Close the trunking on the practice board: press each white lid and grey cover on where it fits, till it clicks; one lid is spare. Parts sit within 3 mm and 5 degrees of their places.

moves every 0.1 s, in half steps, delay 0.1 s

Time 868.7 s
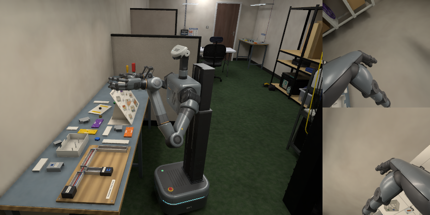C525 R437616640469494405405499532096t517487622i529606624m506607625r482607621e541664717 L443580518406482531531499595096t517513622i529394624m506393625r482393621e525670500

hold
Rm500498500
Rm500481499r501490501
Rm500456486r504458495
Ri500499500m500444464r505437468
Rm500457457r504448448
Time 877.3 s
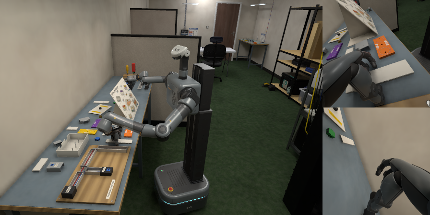C525 R418666751448573545414459469030t518514608i527578609m506544575r487540567e551642724 L433701539527596499512496401031t517486608i527422609m506456574r487460567e507659504

Li500500501
L500510500
Lt500499501
hold
Lt500496499i500503500
Lt499491499i499508500
Lt500488499i499512500
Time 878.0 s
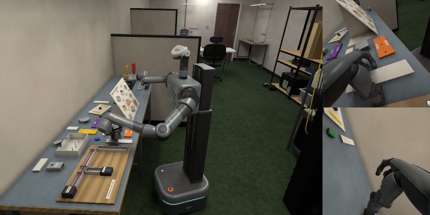C525 R418666751448573545415459469030t518514608i527578609m506544575r487540567e551642724 L433701539526596499512496401028t518484608i527423609m506456574r487460567e507659504

Lt500492500i500504500
Lt501491498i500508497m500500498r500500498
L502508498t502483495i499515493m500500497r500500497
Lt502481494i499518491
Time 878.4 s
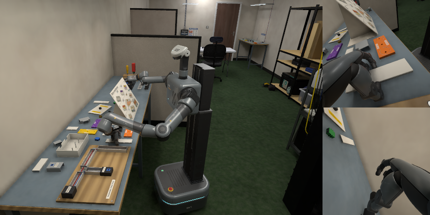C525 R418666751448573545414459469030t518514608i527578609m506544575r487540567e551642724 L433701539526596499512496401020t517478607i526428608m506456574r487460566e507659504

Lt502479493i498521491m500500497r500500497
Lt502478493m500500497r500500497
Lm500500497r500500497
Lm500500497r500500497
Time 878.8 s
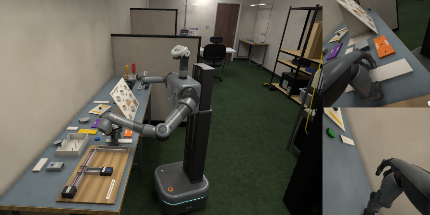C525 R418666751448573545414459469030t518514608i527578609m506544575r487540567e551642724 L433701539526596499513495401019t517478607i526428608m506456570r487460562e507659504

L500504500
L500484498500500500500m500500497r500500497
L499460492e498480488
L497436480t504480493i498520491m500500497r500499498
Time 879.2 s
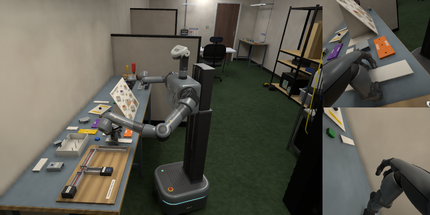C525 R418667751448573545414459469030t518514608i527578609m506544575r487540567e551642724 L433699539526596499513495401019t515478608i526428609m506456566r487460559e508659504

L495430462t504485495i499516493m500500497r500499498
L494446430t504489497i499511496r500499498
L491468402t503491497i499510496m500499498r500499499
L490482398502500498500r500498499
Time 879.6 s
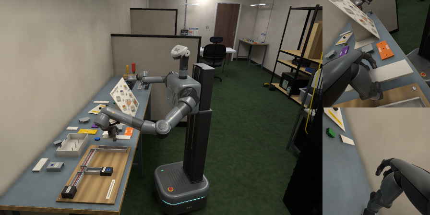C525 R418666751448573545414459469030t518514608i527578609m506544575r487540567e551642724 L432687528526597499513495401019t516478608i526428609m506456563r487459557e506652501

L490488408m500499500
L494508440500502500500t502488496i499512495
L497528470t503485496i499514495
L500524490t503483495i499516493
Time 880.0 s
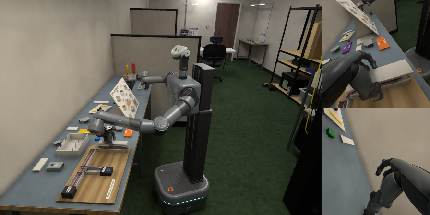C525 R418666751448573545414459469030t518514608i527578609m506544575r487540567e551642724 L430687511527596500512497401020t516478607i526428609m506455563r486457556e503646500

Lt503488496i499512495
Lt502490497i499509496
hold
L498502500
L494508503498500498500
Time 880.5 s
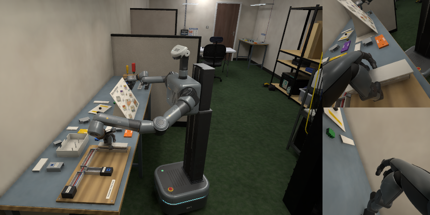C525 R418666751448573545414459469030t518514608i527578609m506544575r487540567e551642724 L430688510527596500512496401020t516478607i526428608m506455563r486457556e503646501

L490512504497500496500
L490514504
L494512503
L498506500
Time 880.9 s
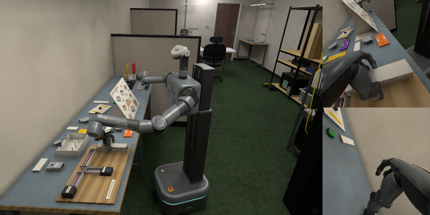C525 R418666751448573545414459469030t518514608i527578609m506544575r487540567e551642724 L429691511529596498512495401020t516478607i526428608m506455563r486457556e501646503

hold
L500500500
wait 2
L500502500
L500504500500500502500t503491498i499510497
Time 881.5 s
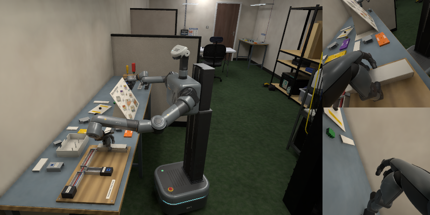C525 R418666751448573545414459469030t518514608i527578609m506544575r487540567e551642724 L428692511528596498512495401020t516478607i526428608m506455563r486457556e500646504

L500508500
L502510500
L502512500
L500512500t502489497
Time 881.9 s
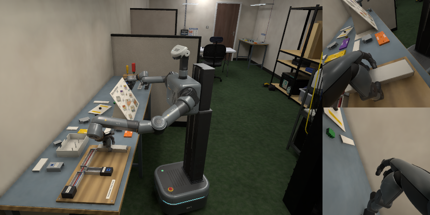C525 R418666751448573545414459469030t518514608i527578609m506544575r487540567e551642724 L428693511528596498512495401020t517478607i526428609m506455563r486457556e501647504

L500510500t502490498
L500510500
L500514500t502488497i499512496
L500518500t503486496i499514495
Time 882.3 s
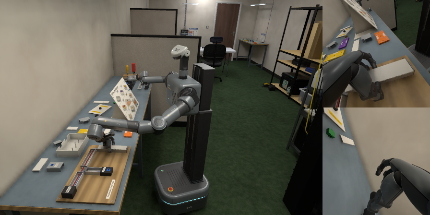C525 R418666751448573545415459469030t518514608i527578609m506544575r487540567e551642724 L428695511527596498512495401020t517478607i526428608m506455563r486457556e500647504

L500522500t503483495i499516494
L500524500t503481494i499518492
L502528500t502478493i498519491
L502534500i498520491
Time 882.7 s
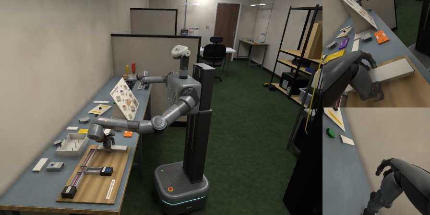C525 R419666751448572545415458469030t518514608i527578609m506544575r487540567e551642724 L428695511526596498512495401020t517479607i526429608m506455563r486457556e500647504

L502538500
L500540498t502477493
L493506497500500500500
hold
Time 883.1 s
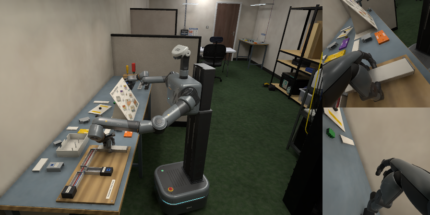C525 R419666752448572545415458469030t518514608i527578609m506544575r487540567e551642724 L428695511525597499512496401020t517479607i526429608m506455563r486457556e500647505

hold
hold
hold
hold
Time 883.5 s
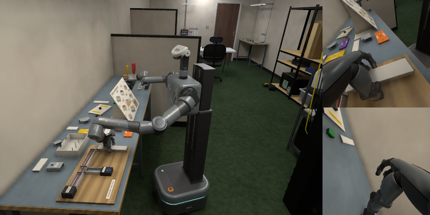C525 R419666751448572545415458469030t518514608i527578609m506544575r487540567e551642724 L428695511525597499512496401020t517478607i526428608m506455563r486457556e501648504

L498502498
hold
L496504499
hold
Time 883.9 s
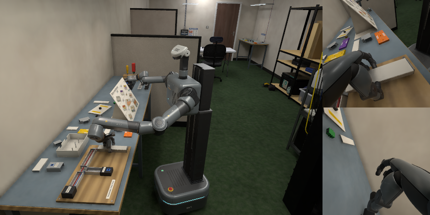C525 R418666751448573545414459469030t518514608i527578609m506544575r487540567e551642724 L428695511526597499512496401020t517478607i526428609m506455563r486457556e501648503

hold
L498502498
hold
hold
hold
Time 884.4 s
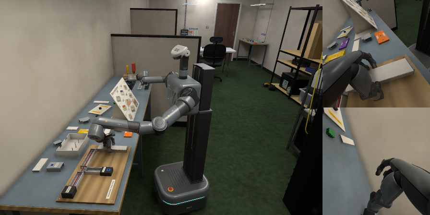C525 R418666751448573545414459469030t518514608i527578609m506544575r487540567e551642724 L428695511525597499512496401020t517478607i526428609m506455563r486457556e501648503

L500500500
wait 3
Lt503483494i499516493
Lt501494498i500506498
Lt500501500i500499500
Lt500502500
Lt500502500i500498500
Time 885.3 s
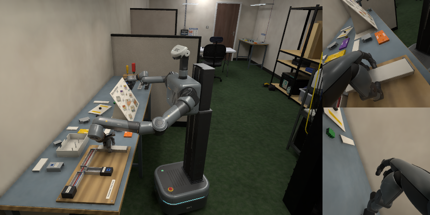C525 R418666751448573545414459469030t518514608i527578609m506544575r487540567e551642724 L428695511525597499512496401021t517479607i526427609m506455563r486457556e502648503

Lt500503500i500498500
Lt500506501i500495501m500500502r500501502
Lt500508505i500492505m500501506r500502506
Li500494505m500502507r500503507
Lm500501508r500502507
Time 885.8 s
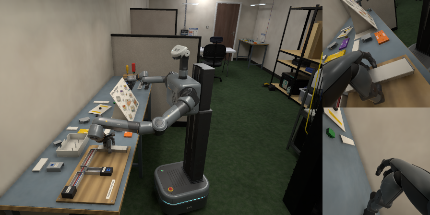C525 R418666751448573545414459469030t518514608i527578609m506544575r487540567e551642724 L428695511526597499512496401030t517485609i527421611m506456565r487458558e502648503

R500498500 L498498498m500500508r500502504
R497478496e500500500 L493480497m500499505r500500503
R497452492502500502500e498502500 L491456495500498502500r500499504
R499426494503500504500e498504500 L498432500498496513500r500499502
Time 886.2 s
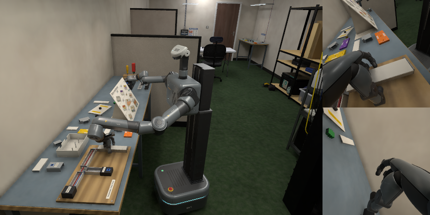C525 R418665751448572546414459469030t518514608i527578609m506544575r487540567e551642724 L428693511526597499512496401035t517489612i527418614m506457575r487461565e501647503

R503406495503500504500e492514499 L512420508494494523500
R505388493503500506500e479530498 L520416513492488536500
R505378493505498505500e470526501 L523420518492484546500
R507376495507500507500 L524424522493484552500
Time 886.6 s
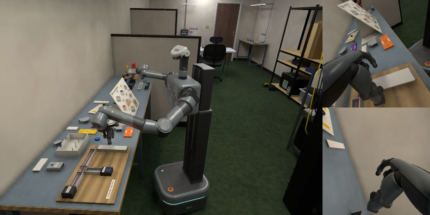C525 R418645750446570547416457468030t518514608i527578609m506544575r487540567e549645724 L428677512509600496518494402035t517489612i527418614m506456575r487460567e511647495

R507378493507500507500 L525426524493486554500
R507388493508500509500e471484511 L526428524495486554500
R507398493508500509500e465498508 L525428524497486553500
R507422493508500511500 L522434521498488549500
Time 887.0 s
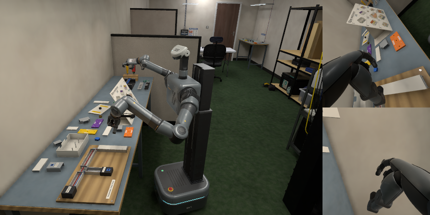C525 R420619748442564551418454465030t518514608i527578609m506544575r487540567e543643726 L433661517470595490531499405035t517489612i527418614m506456575r487460567e531651486

R507448493510500510500 L518442519499490543500
R506472497 L513456516500492535500
L510468510501494526500e528526507
L505484505
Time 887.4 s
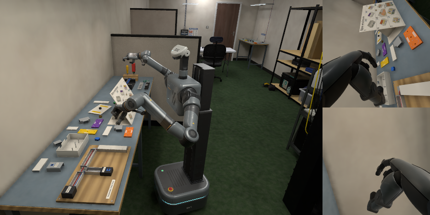C525 R422606747439557554421451462030t518514608i527578609m506544575r487540567e540643727 L436648521442580485537510408035t517489612i527418614m506456575r487460567e544655485

L500496502501500504500
hold
hold
hold
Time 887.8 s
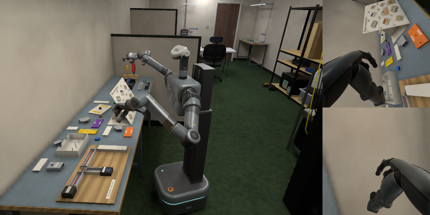C525 R422606747439557554421451462030t518514608i527578609m506544575r487540567e540643727 L436645521438577485538512408035t517489612i527418614m506456575r487460567e546657485

B499500503
B498500508
B496500515
B494500521
